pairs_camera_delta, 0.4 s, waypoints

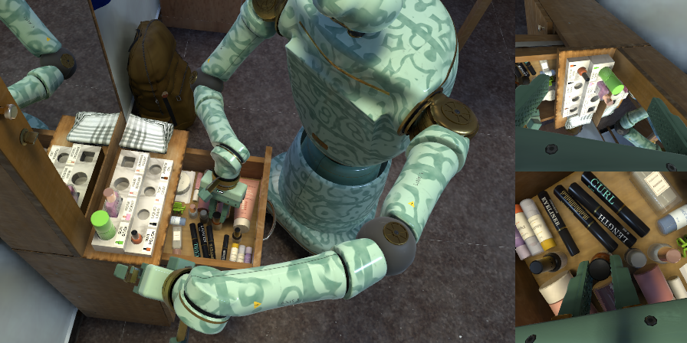R -106 116 1171, -20 75 63, -93 -35 13, 21. L -185 190 776, -56 7 82, -78 -36 -50, 110. Base. Camera 1133, 8 -51 -85

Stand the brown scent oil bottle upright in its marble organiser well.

R: position x=+1 y=-15 z=-25 rotation rx=+0.1 ry=+0.0 rz=+0.0 grip=-6 | L: position x=+0 y=+0 z=+0 grip=+1 | base forward=+0 left=+0 turn_left=+0.0
